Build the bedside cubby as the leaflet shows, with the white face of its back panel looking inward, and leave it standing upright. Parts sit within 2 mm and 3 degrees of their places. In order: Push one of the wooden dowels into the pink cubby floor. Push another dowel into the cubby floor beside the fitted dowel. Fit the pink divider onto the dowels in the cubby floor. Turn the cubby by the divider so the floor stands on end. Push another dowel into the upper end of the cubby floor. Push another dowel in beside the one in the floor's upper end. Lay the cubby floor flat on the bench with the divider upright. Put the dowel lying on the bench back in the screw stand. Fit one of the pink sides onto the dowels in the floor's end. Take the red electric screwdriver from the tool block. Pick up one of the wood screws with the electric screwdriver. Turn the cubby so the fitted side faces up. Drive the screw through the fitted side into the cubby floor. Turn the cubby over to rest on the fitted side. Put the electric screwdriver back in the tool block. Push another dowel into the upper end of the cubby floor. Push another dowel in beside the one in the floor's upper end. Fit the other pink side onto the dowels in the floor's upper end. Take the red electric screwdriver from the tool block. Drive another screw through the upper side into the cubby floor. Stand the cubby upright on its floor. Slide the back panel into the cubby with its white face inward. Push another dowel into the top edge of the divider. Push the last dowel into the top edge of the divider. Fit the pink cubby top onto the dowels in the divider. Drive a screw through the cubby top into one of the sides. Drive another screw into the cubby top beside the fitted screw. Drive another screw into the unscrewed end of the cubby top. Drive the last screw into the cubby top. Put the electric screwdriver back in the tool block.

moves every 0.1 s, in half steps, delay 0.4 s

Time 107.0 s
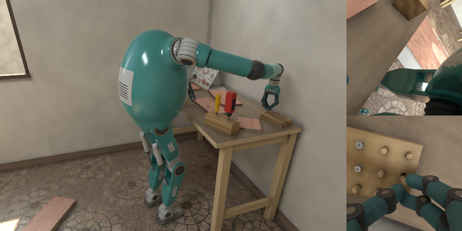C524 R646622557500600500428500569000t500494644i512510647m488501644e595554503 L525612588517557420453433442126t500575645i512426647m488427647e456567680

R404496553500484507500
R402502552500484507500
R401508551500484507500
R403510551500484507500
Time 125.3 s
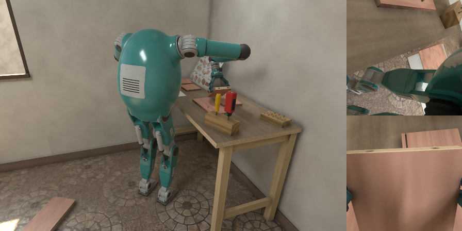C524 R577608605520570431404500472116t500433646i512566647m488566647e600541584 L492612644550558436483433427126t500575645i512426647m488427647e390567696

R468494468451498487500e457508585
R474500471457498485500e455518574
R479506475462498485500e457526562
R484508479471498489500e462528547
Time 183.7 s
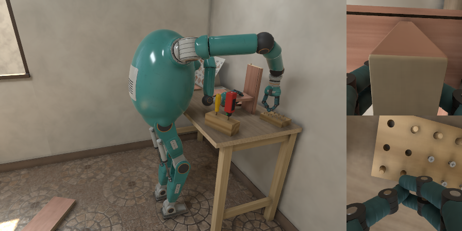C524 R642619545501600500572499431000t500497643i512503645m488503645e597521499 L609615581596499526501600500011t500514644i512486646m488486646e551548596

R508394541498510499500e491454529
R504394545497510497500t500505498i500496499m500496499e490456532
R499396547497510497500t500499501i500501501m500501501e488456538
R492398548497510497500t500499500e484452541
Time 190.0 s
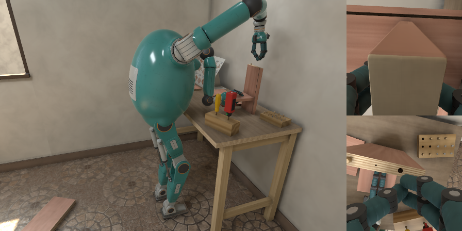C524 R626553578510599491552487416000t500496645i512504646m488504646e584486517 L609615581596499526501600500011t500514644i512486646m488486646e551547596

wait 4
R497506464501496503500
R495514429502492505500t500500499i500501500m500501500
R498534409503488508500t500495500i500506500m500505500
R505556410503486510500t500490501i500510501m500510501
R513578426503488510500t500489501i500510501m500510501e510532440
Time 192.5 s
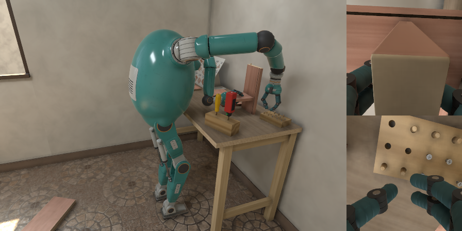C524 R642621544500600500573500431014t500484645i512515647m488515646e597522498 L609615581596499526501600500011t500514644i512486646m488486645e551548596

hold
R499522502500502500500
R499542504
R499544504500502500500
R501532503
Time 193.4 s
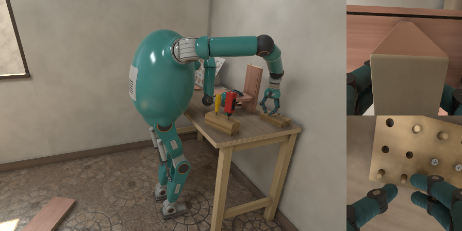C524 R641628544500600500572500430014t500484645i512515647m488515646e598528500 L609615581596499526501600500011t500514644i512486646m488486645e551548596

hold
hold
R498500499t500505500i500495500m500496500
hold
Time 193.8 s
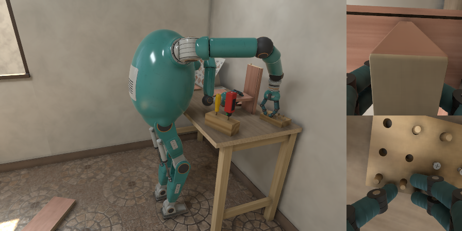C524 R642630545500600500572500430014t500484645i512515647m488515646e598528500 L609615581596499526501600500011t500514644i512486646m488486645e551548596

R498500499t500505500i500494500m500495500
R497500501t500505500i500494500m500495500
Rt500505500i500494500m500495500
Rt500501500i500499500m500495500
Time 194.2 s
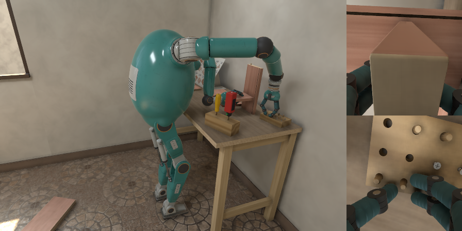C524 R641630544500600500572500430010t500486646i512513647m488514646e598528500 L609615581596499526501600500011t500514644i512486646m488486645e551548596

Rt500502499i500497499m500499500
Rt500505498i500495498m500499499
Rt500508497i500492497m500497498
hold
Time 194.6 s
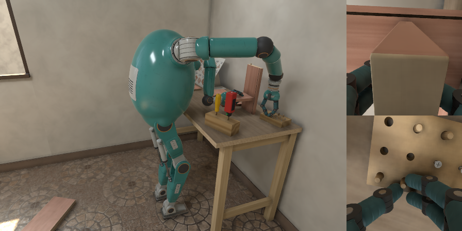C524 R641629544500600500572500430001t500490646i512509648m488508647e598528500 L609615581596499526501600500011t500514644i512486646m488486645e551548596

R500500500t500509495i500489495m500495497
R500498500t500513493i500485493m500493497
R500496500
hold
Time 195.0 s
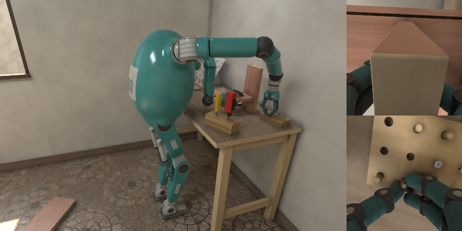C524 R641629545500600500572500430000t500492645i512509648m488505645e598528500 L609615581596499526501600500011t500514644i512486646m488486645e551548596

Rt500509496i500486494m500497499
R500498500t500505498i500490496m500501500
Rt500503499i500491496m500502501
hold
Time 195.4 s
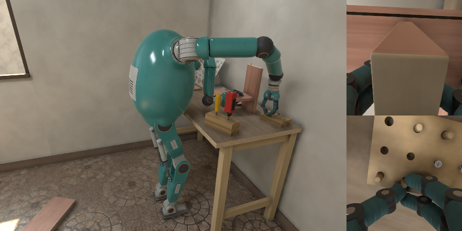C524 R641629544500600500572500430000t500494644i512509647m488502644e598528500 L609615581596499526501600500011t500514644i512486646m488486645e551548596

Rt500504498
Rt500505498
hold
hold
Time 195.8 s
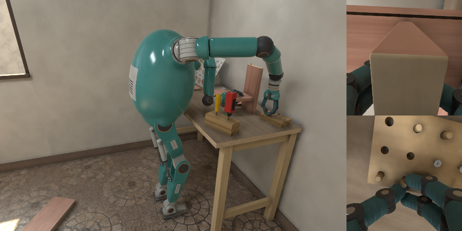C524 R641629544500600500572500430000t500493645i512509647m488503645e598527500 L609615581596499526501600500011t500514644i512486646m488486645e551548596

R500496500
R500492500
R500490500
R500488500
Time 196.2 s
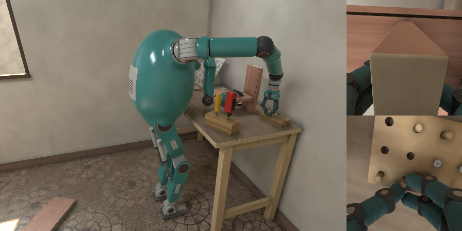C524 R641629544500600500572500430000t500493645i512509647m488504645e598527500 L609615581596499526501600500011t500514644i512486646m488486645e551548596

R500486500
R500490500
R500496500
hold
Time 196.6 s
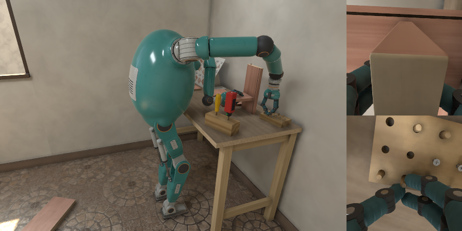C524 R641627544500600500572500430000t500493645i512509647m488504645e598526499 L609615581596499526501600500011t500514644i512486646m488486645e551548596

hold
R500482500
R501460503e496472499
R506438513500504500500e495460502
R508422523500506500500e495460507
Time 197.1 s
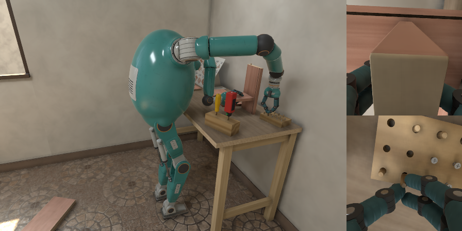C524 R641625544500600500572500430000t500493645i512509647m488504645e597525499 L609615581596499526501600500011t500514644i512486646m488486645e551548596

R511408528500508500500e494458510
R514396535500508500500e492452516
R513394539500508500500e493454525
R508398540499508497500e491456529
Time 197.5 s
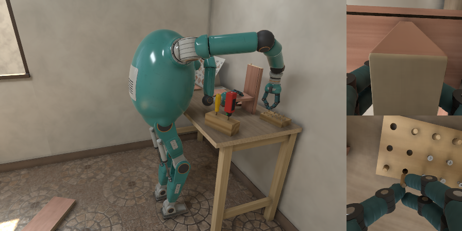C524 R642615546500600500570500429000t500493645i512509647m488504645e597518499 L609615581596499526501600500011t500514644i512486646m488486645e551548596

R505394543498510495500e488454532
R499398547497510497500e488456536
R490400550495508496500e487456540
R480404552493508495500e482454542
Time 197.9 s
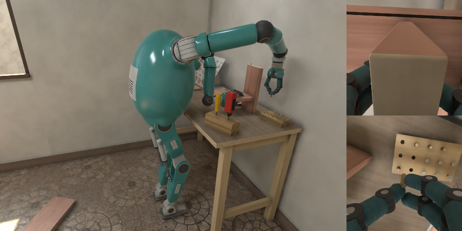C524 R645593554501600500566499425000t500493645i512509647m488504645e595508503 L609615581596499526501600500011t500514644i512486646m488486645e551548596

R469406552494510493500e477450538
R456422552494510493500e476454536
R444444545496508494500e476458523
R440464535496506494500
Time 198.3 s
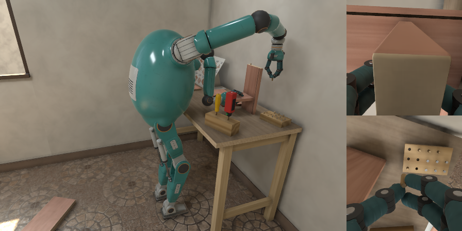C524 R643567566505600496560494420000t500493645i512509647m488504645e591497512 L609615581596499526501600500011t500514644i512486646m488486645e551548596

R446486522
R459492517498502499500
R477496508
hold
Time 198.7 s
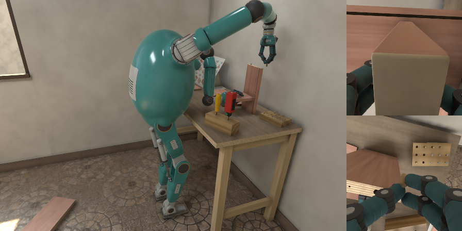C524 R634555575509599493554489417000t500493645i512509647m488504645e586488517 L609615581596499526501600500011t500514644i512486646m488486645e551548596

hold
hold
hold
R503510499507500509500
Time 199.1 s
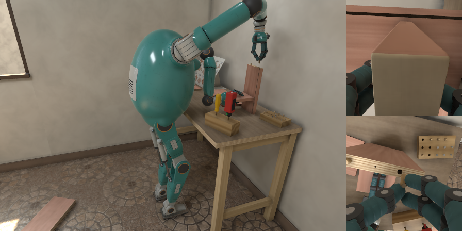C524 R626553578510599491553487416000t500493645i512509647m488504645e584486517 L609615581596499526501600500011t500514644i512486646m488486645e551548596

R505518498513500516500
R505520498512502513500
R503516499507500509500
R500508500505500504500
R500504500
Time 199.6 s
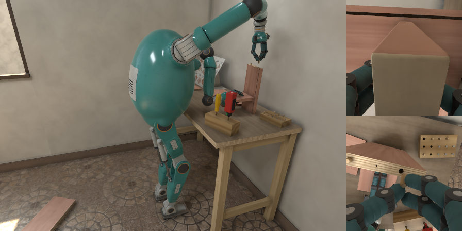C524 R627555577504600496554494416000t500493645i512509647m488504645e586488515 L609615581596499526501600500011t500514644i512486646m488486645e551548596

R500500500500500500500
hold
hold
Rt500504499i500490496
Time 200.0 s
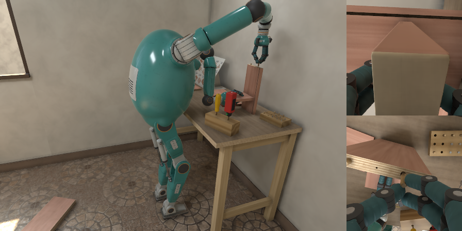C524 R627557577500600500553500415000t500493645i512509647m488504645e588490513 L609615581596499526501600500011t500514644i512486646m488486645e551548596

R499502502
R499504502
R499508502
R500512500
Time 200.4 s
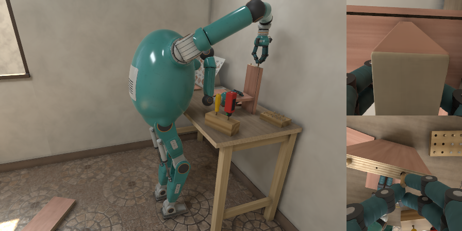C524 R627557577500600500553500415000t500492645i512509647m488504645e588491514 L609615581596499526501600500011t500514644i512486646m488486645e551548596

R500512500
R500512500t500506497m500499499
R500504500t500507497i500496499m500498499
Rt500508496i500496499m500496499
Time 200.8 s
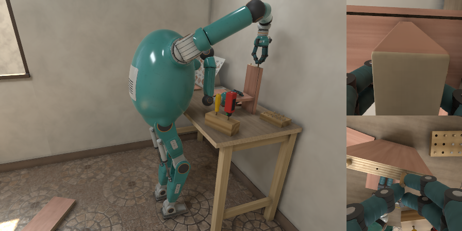C524 R627559578500600500553500415000t500492646i512508647m488504645e588491514 L609615581596499526501600500011t500514644i512486646m488486645e551548596

R500500500t500509496i500495498m500495499
R500504500t500510495i500493497m500494498
R500506500t500511494i500492496m500493497
R500506500t500512493i500490495m500492496
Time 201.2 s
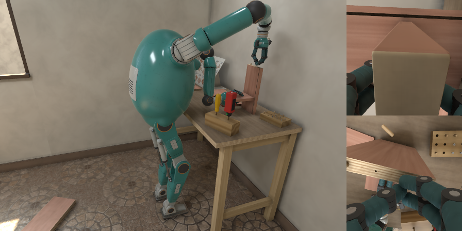C524 R627560578500600500553500415000t500495645i512503645m488504645e588492514 L609615581596499526501600500011t500514644i512486646m488486645e551548596

Rt500507497i500495498m500497499
Rt500501500i500500501m500501501
Rt500499500m500502501
Rt500501499m500501500
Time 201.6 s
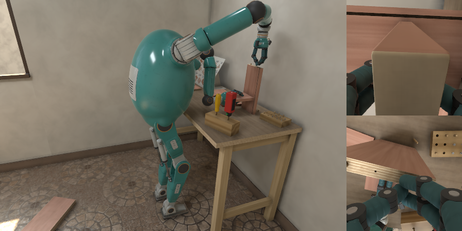C524 R627561578500600500553500415000t500496644i512502645m488503645e588492514 L609615581596499526501600500011t500514644i512486646m488486645e551548596

Ri500499499
Rt500500499i500501499m500501500
Rt500495501i500506500m500506501
Rt500490501i500511501m500510501
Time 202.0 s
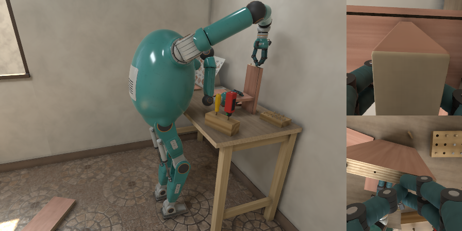C524 R627561578500600500553500415000t500494645i512503646m488504646e588492514 L609615581596499526501600500011t500514644i512486646m488486645e551548596

Rt500490501m500509501
hold
Ri500503500
Li500536478m500537475
